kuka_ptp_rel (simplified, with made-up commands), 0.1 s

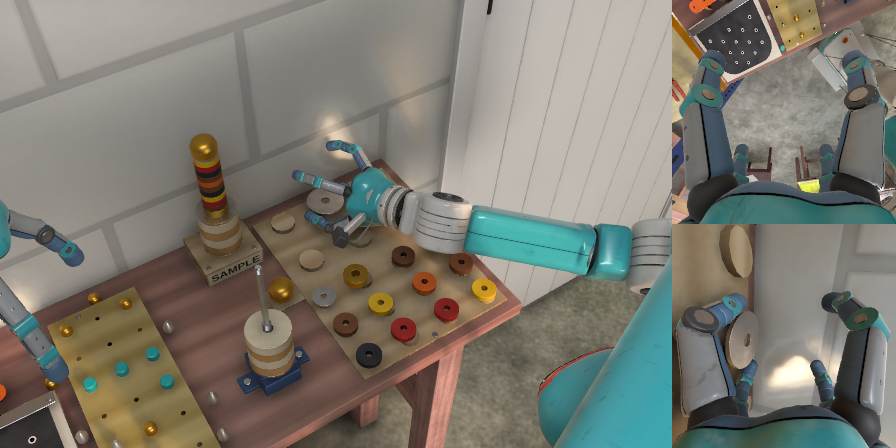R joints 19 24 -25 93 -26 -37 101, 616 -263 40, 97 -2 -24, 16 -71 69, 93, tips 0 -53 123, 54 0 124, 0 54 124, -53 0 123. L joints 118 58 -93 76 -60 98 -50, 507 249 374, 0 0 -100, 0 -100 0, 126, tips 0 73 123, 73 0 123, 0 -73 123, -73 0 123. Torso joints 441. Camera 109 336 819, 42 -52 -74, -79 -61 -2

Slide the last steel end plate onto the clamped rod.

R: PTP_REL {A1 -0.05, A2 -0.14, A3 0.07, A4 -0.29, A5 -0.23, A6 0.27, A7 0.10}
R: GRIP(73.2)
R: SET_index({index_x -1.6, index_y 0.0, index_z 0.0})
R: SET_middle({middle_x 0.0, middle_y -1.6, middle_z 0.0})
R: SET_ring({ring_x 1.0, ring_y 0.0, ring_z 0.0})
